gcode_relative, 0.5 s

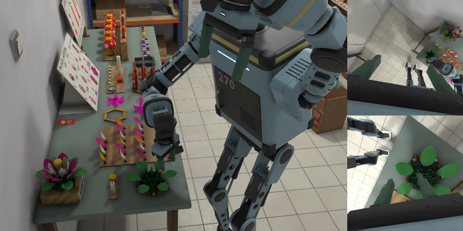R 371 -37 97, -7 -1 -100, 94 33 -7, 54. L 445 319 713, 21 0 -98, 0 -100 0, 110. Base. Camera 898 867 1084, -42 -69 -59, -85 52 0

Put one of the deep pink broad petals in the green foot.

T1 G91 G1 X38.9 Y-114.6 Z6.2 A-4.5 B12.3 C-30.7 S21.0
